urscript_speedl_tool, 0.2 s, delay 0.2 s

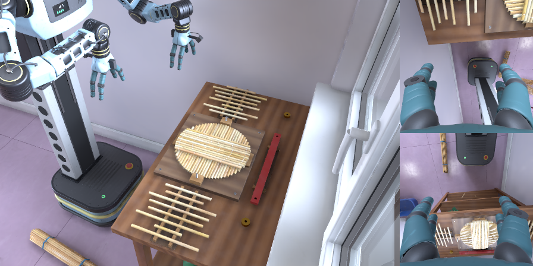R -335 793 1056, 0 100 0, 45 0 89, 112, tips 19 -66 131, 19 66 131, -19 66 131, -19 -66 131. L -67 837 1313, 0 100 0, -45 0 -89, 112, tips 19 66 131, 19 -66 131, -19 -66 131, -19 66 131. Base. Camera 1048, 0 70 71, 100 -1 0

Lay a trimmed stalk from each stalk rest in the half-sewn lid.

speedl(in_tool([0.000, 0.000, 0.000, 0.00, 0.00, 0.00]), a=5) # right
rq_move(0) # right
set_thumb([0.000, 0.000, 0.000]) # right
set_index([0.000, 0.000, 0.000]) # right
set_middle([0.000, 0.000, 0.000]) # right
set_ring([0.000, 0.000, 0.000]) # right
speedl(in_tool([0.000, 0.002, 0.000, 0.00, 0.00, 0.00]), a=5) # left
rq_move(0) # left
set_thumb([0.000, 0.000, 0.000]) # left
set_index([0.000, 0.000, 0.000]) # left
set_middle([0.000, 0.000, 0.000]) # left
set_ring([0.000, 0.000, 0.000]) # left
set_base([0.260, -0.071, 0.07])
